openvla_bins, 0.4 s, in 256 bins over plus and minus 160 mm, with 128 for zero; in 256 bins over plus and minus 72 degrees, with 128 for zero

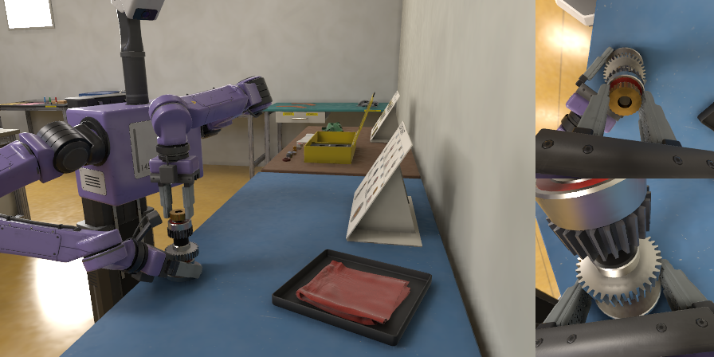R -195 199 963, 59 29 75, 75 16 -64, 83. L -197 74 929, 3 96 27, 99 2 -16, 39. Base. Camera 466, -2 -96 -27

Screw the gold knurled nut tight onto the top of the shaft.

128 128 128 128 128 128 198 128 128 128 131 208 150 0 128 128 128
